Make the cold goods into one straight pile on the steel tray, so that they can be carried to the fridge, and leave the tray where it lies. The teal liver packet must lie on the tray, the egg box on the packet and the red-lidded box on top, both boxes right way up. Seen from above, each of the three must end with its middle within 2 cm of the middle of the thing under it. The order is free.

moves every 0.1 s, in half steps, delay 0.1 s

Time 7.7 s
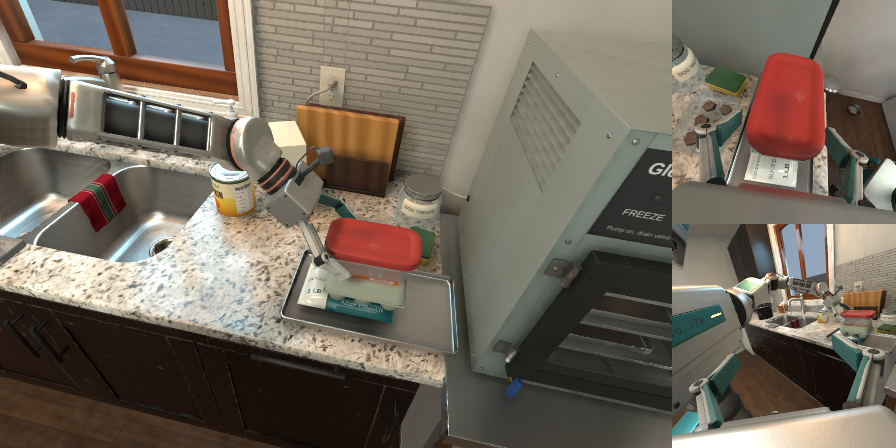C541 R527579206435507576576499565144e542642114 L513620368571569486481500402130e399545335

L469550506
hold
L494510501
hold
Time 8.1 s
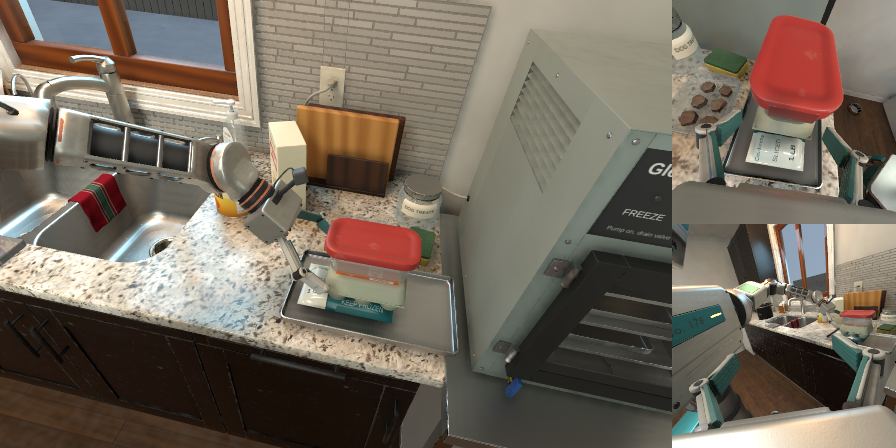C541 R527579206435507576576499565144e542642114 L506630369573567486481500402130e393553336

hold
L508510498500500500497
L518518495500500500494
L533532493
L541540491
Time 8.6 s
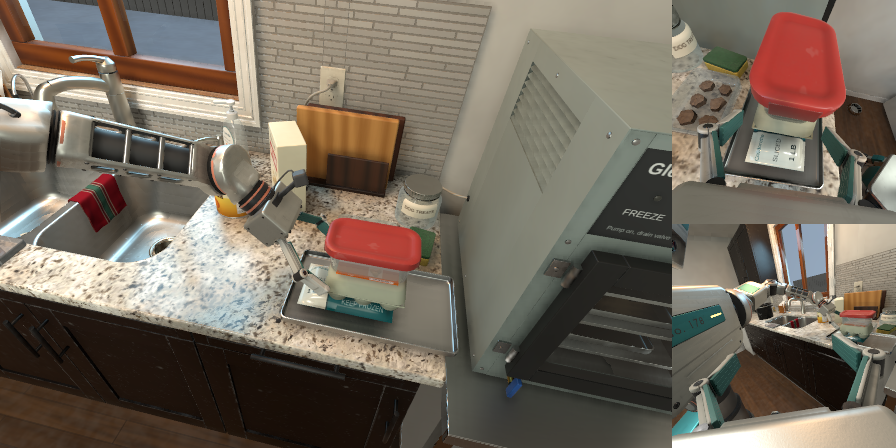C541 R527579206435507576576499565144e542642114 L507631369573567486481500402124e394553336

L539538492e547508506
L531530494e541504505
L521518497e530496501
L512510498e522498502
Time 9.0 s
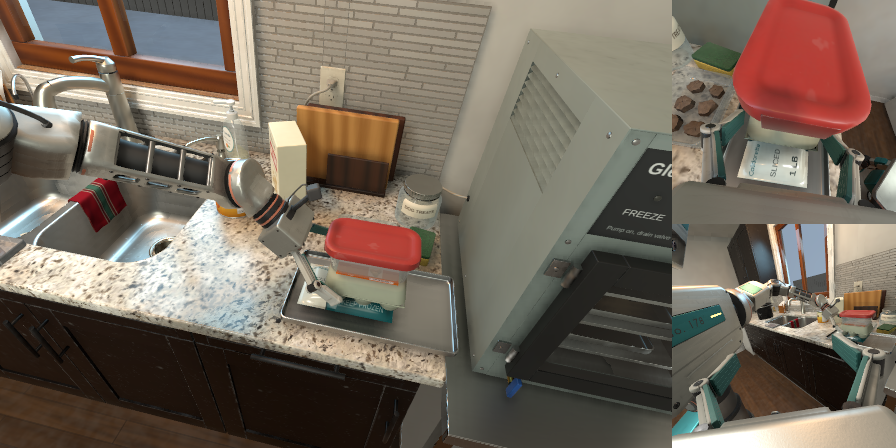C541 R527579206435507576576499565144e542642114 L513637367573567486481500402124e402554337

Le512496500
hold
hold
L500500500500500500478
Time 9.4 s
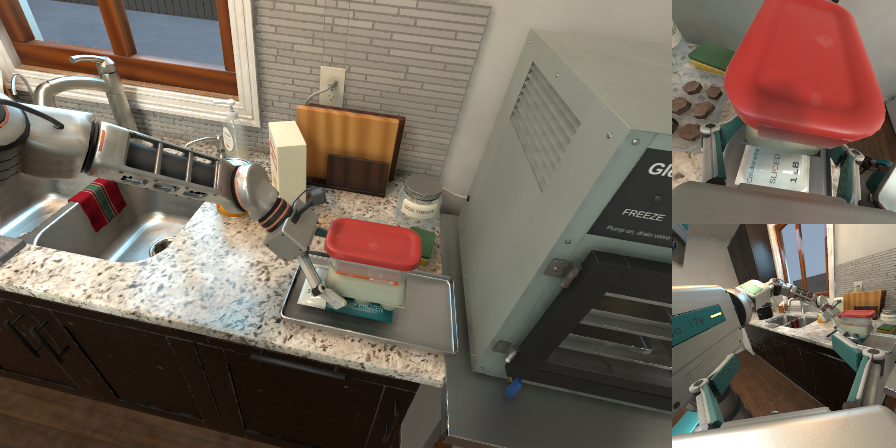C541 R527579206435507576576499565144e542642114 L514638367573567486481500402124e404554337

hold
hold
hold
hold
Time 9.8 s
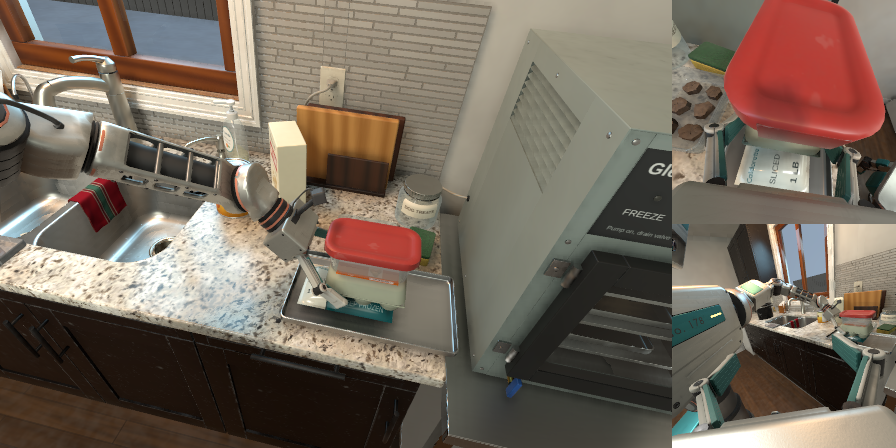C541 R527579206435507576576499565144e542642114 L514638367573567486481500402105e404554337

hold
hold
hold
L492498502
L481498503
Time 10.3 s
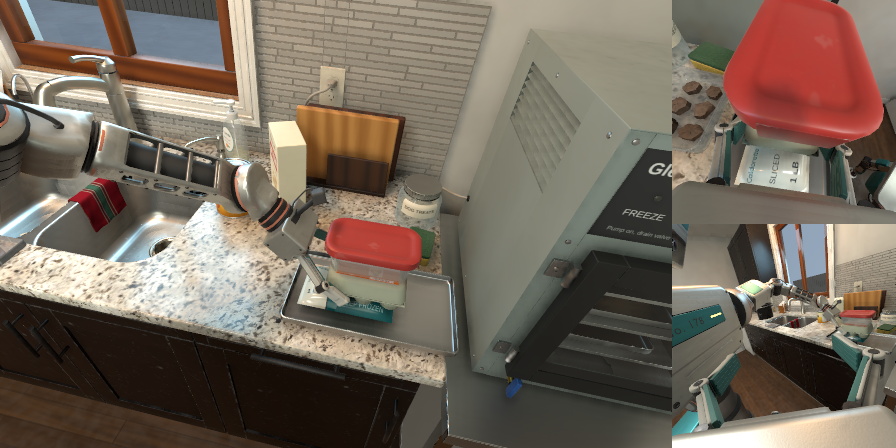C541 R527579206435507576576499565144e542642114 L514638367573567486481500402103e404554337

L469498506
L461498508
L464498509
L470500508
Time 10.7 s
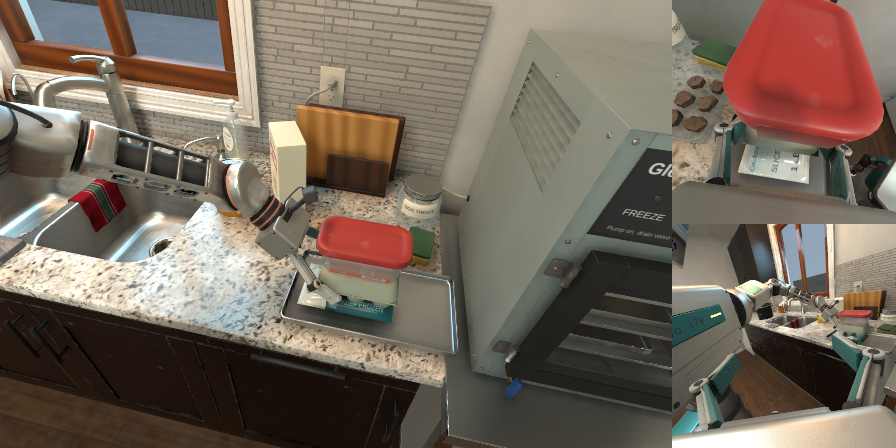C541 R527579206435507576576499565144e542642114 L510638368573567486481500402103e401554337

L481500503
hold
hold
hold
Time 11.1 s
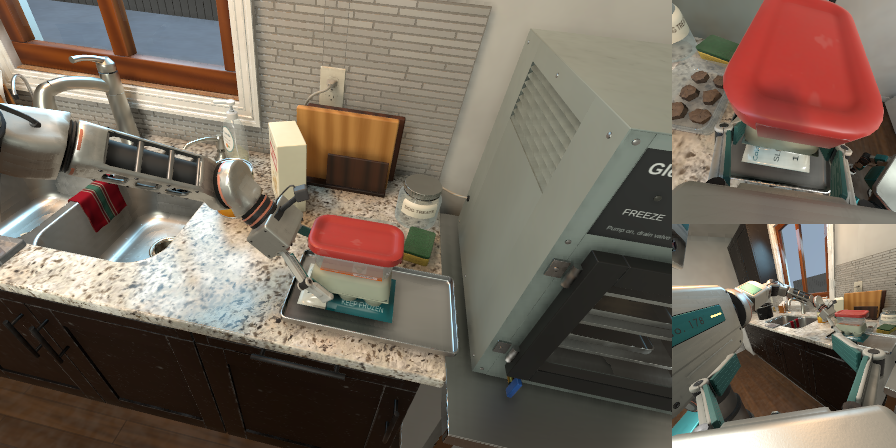C541 R527579206435507576576499565144e542642114 L507638369573567486481500402103e397554337

hold
L500500500500500500521
hold
hold
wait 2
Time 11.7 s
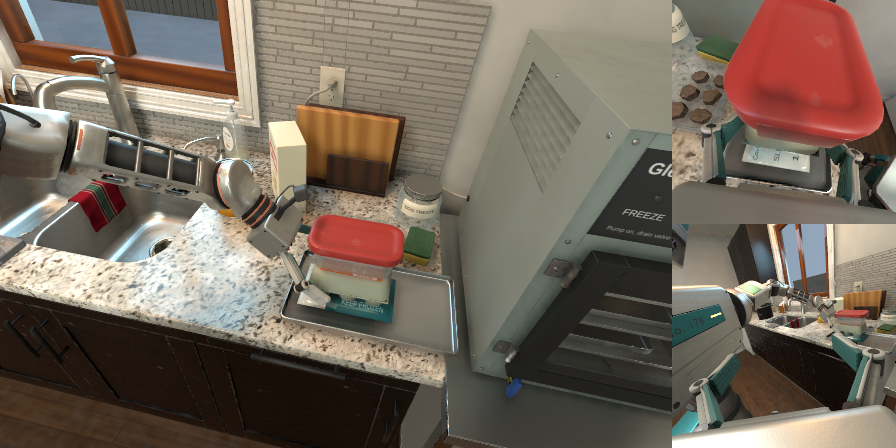C541 R527579206435507576576499565144e542642114 L507638369573567486481500402124e397554337

hold
L492502502499500498503
L480504504499500494500
L469514506498500492503
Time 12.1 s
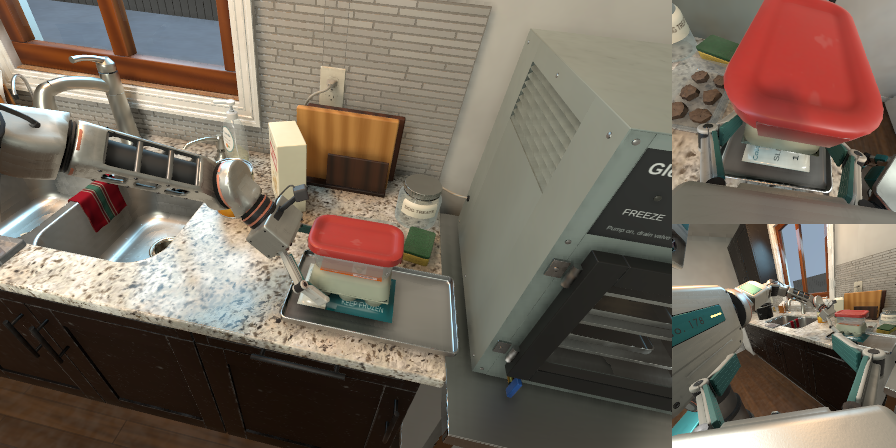C541 R527579206435507576576499565144e542642114 L506638369573566486481500402127e396555337

L466530505498500488500e466536501
L474540503499500489500e483532503
L488544502e499524503
L500534500e514512504
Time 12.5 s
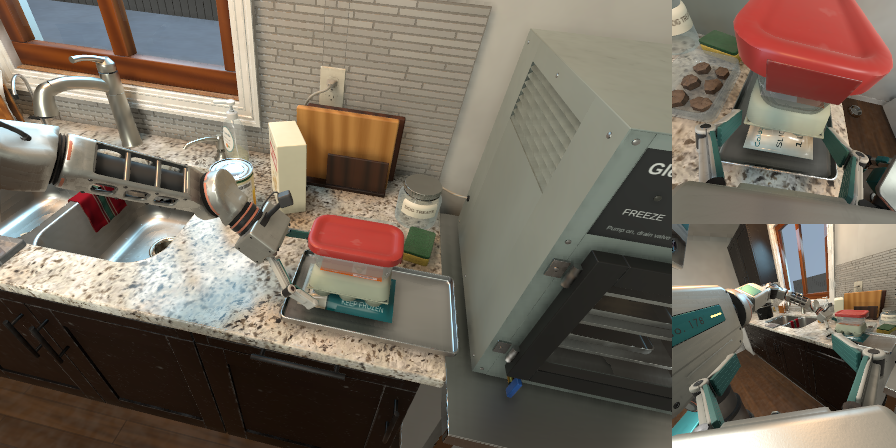C541 R527579206435507576576499565144e542642114 L501643370577562485481500402130e392559337

L504522500e515504503
Le513498502
hold
L498502501
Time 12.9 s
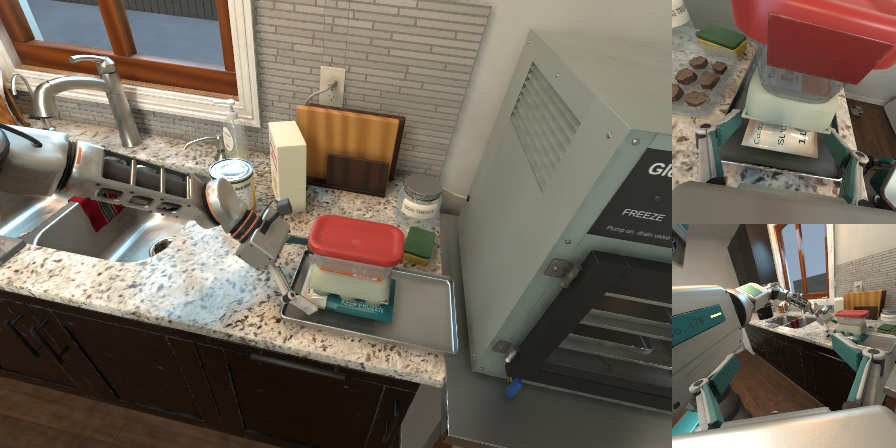C541 R527579206435507576576499565144e542642114 L502646370577562485481500402130e394560337

hold
L500502500500500500479
hold
hold
hold
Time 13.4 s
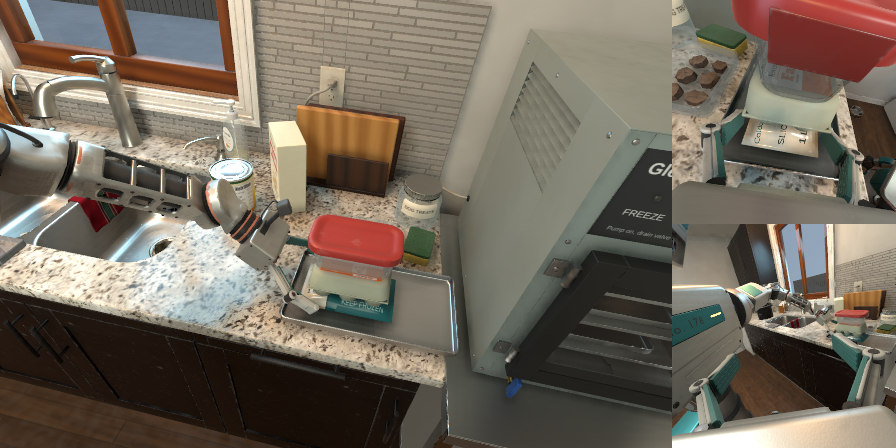C541 R527579206435507576576499565144e542642114 L502647370577562485481500402112e394560337

hold
hold
L509498500500500500496
L520498498e524492503
L536498494e538486502
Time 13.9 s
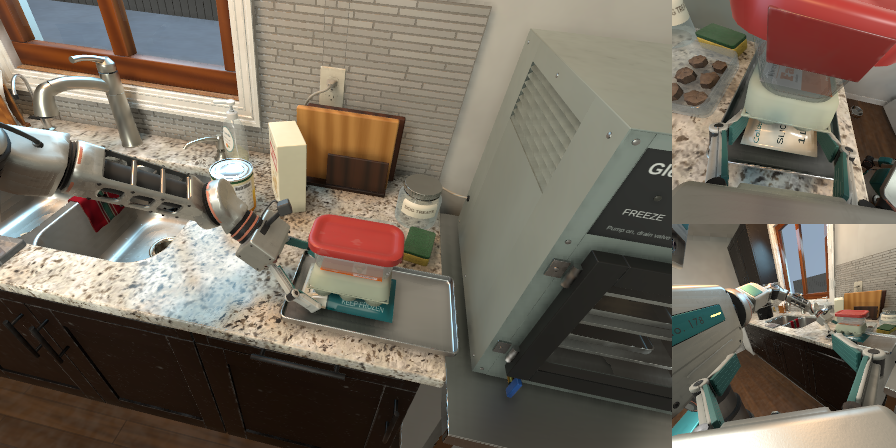C541 R527579206435507576576499565144e542642114 L502647370577562485481500402112e395560337

L548496492e548488503
L551498492e554486502
L549498493e556486501
L541498496e552482499
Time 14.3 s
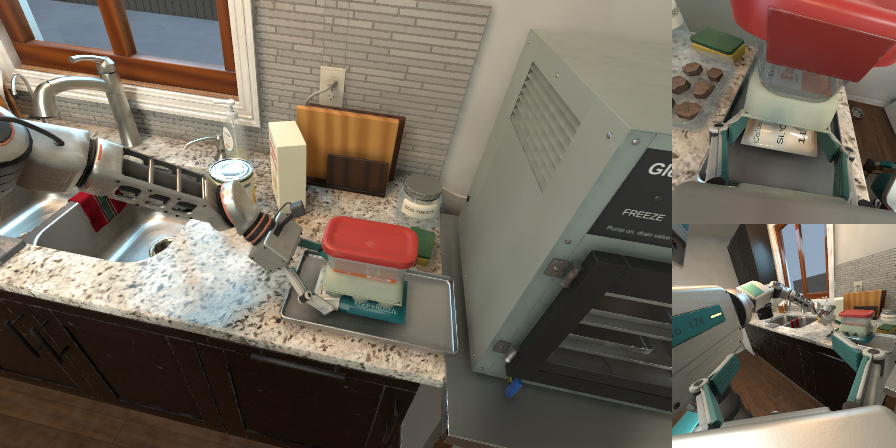C541 R527579206435507576576499565144e542642114 L510647369577562485481500402112e403558338

L532500496e543488499
Le529488498
hold
hold
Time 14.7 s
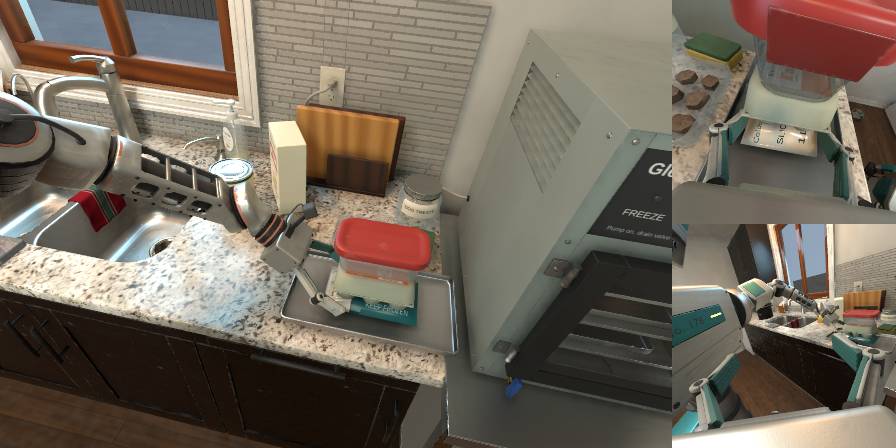C541 R527579206435507576576499565144e542642114 L514647368577562485481500402112e408556338

hold
hold
L503500501500500500518
hold
hold
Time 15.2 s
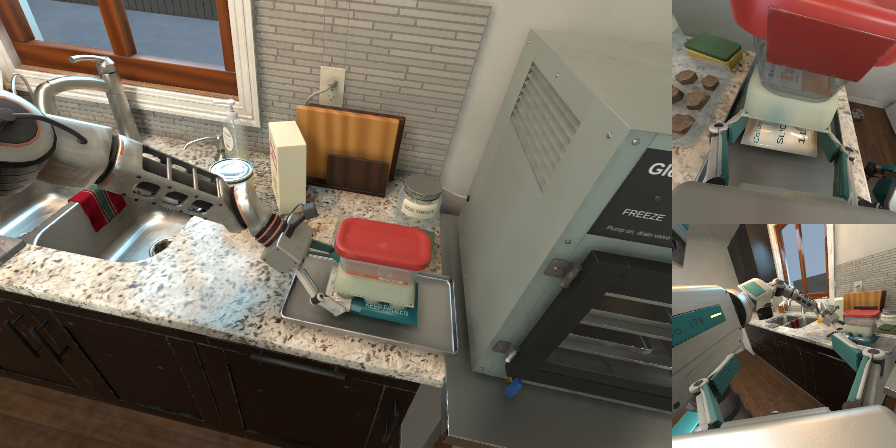C541 R527579206435507576576499565144e542642114 L514646368577562485481500402114e409556338

hold
L497498499500500500503
L485490502
L471478505500500500505
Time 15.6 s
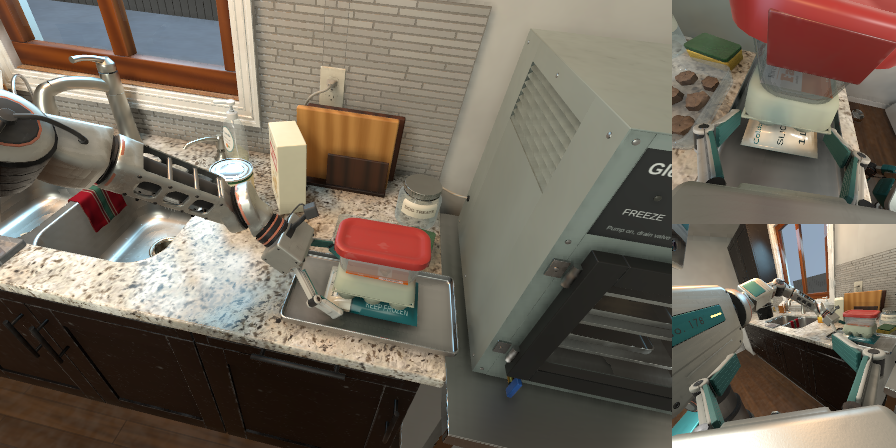C541 R527579206435507576576499565144e542642114 L514646368577562485481500402133e409556338

L446458509
L425438509500500500503
L410422506
L402412497
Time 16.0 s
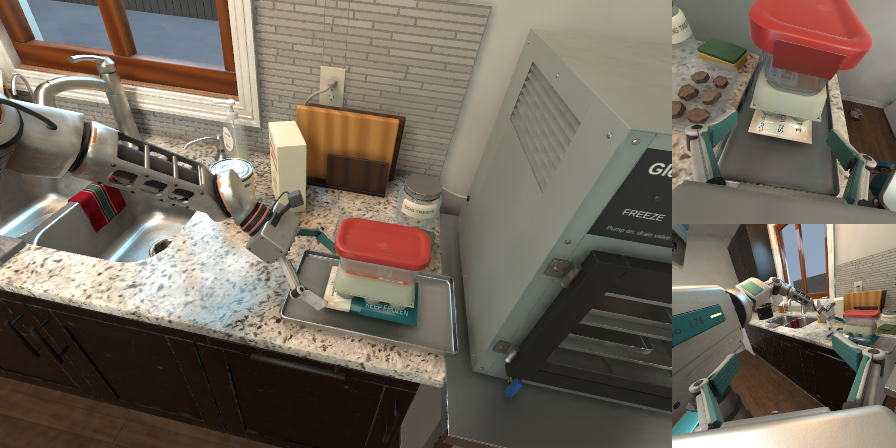C541 R527579206435507576576499565144e542642114 L505639370577561485481500402141e402552337

L404408487
L408406478498502501503e408434457
L409406473e417426450
L410404470e425422443
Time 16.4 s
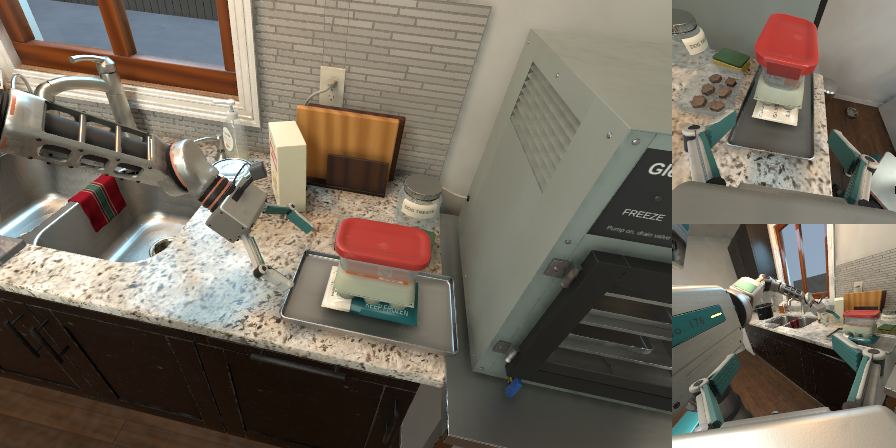C541 R527579206435507576576499565144e542642114 L490625368578561485481500402144e385543332

L422416475e437432448
L438434479e452446455
L461460487e473466472
hold
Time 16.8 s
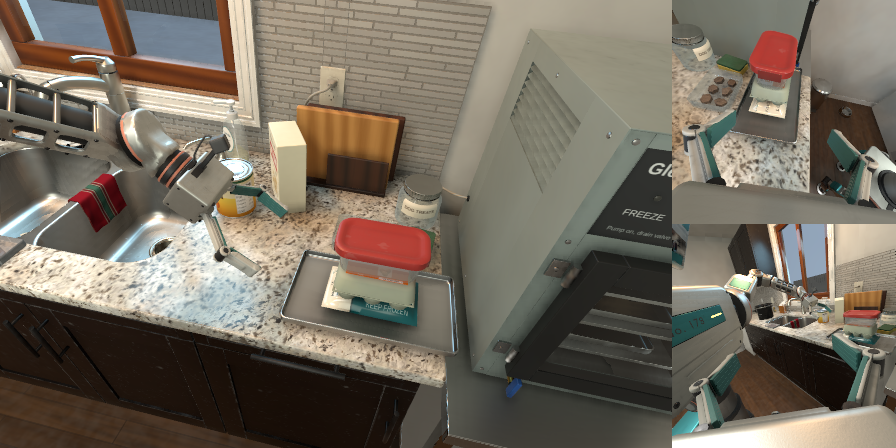C541 R527579206435507576576499565144e542642114 L478611363578561485481500402144e373531322

hold
hold
L500500500500500500500
hold
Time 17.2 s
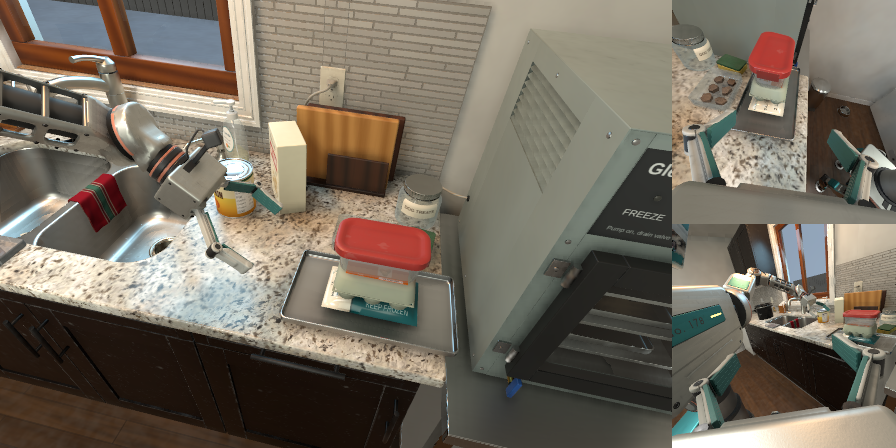C541 R527579206435507576576499565144e542642114 L477610363577562485481500402144e373530322

hold
hold
hold
hold
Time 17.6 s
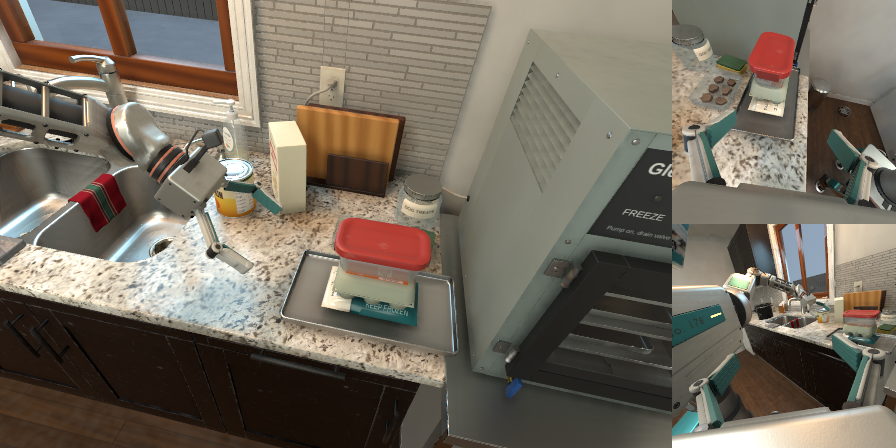C541 R527579206435507576576499565144e542642114 L477610363577562485481500402144e373530322

hold
hold
hold
hold
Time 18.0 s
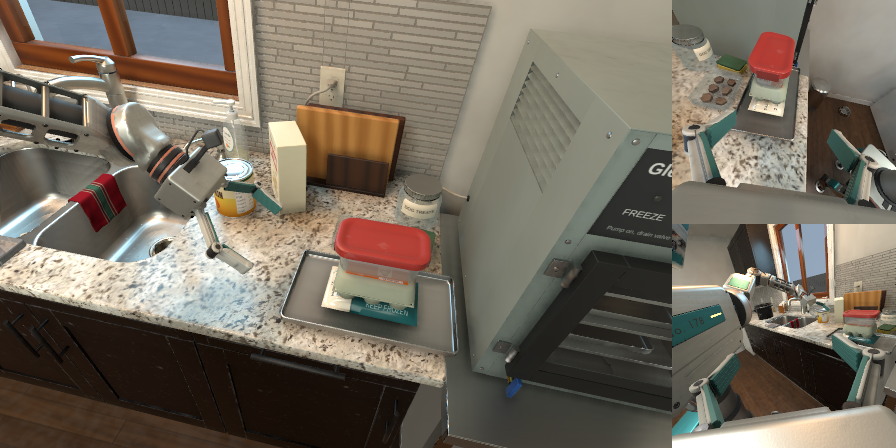C541 R527579206435507576576499565144e542642114 L477610363577562485481500402144e373530322

done
